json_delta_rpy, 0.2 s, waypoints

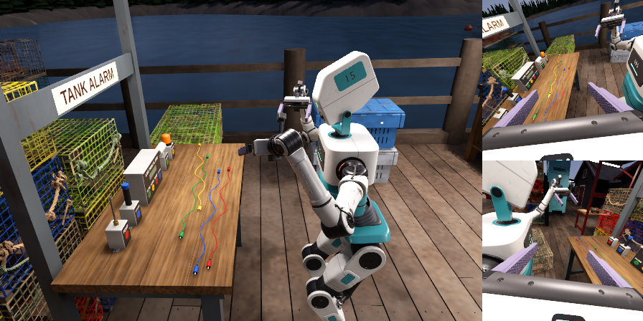R 261 -215 368, 21 93 -30, 97 -23 -4, 128. L 409 295 420, 35 -81 -47, -93 -34 -10, 128. Base. Camera 376 1393 912, 8 -90 -43, -100 -7 -4

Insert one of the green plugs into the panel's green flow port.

{"right": {"position": {"x": -0.5, "y": 0.1, "z": -0.1}, "rotation": {"roll": 0.0, "pitch": -0.1, "yaw": -0.1}}, "left": {"position": {"x": -0.8, "y": 0.6, "z": 0.0}}, "base": {"forward": -36.6, "left": -1.9, "turn_left": 6.3}}
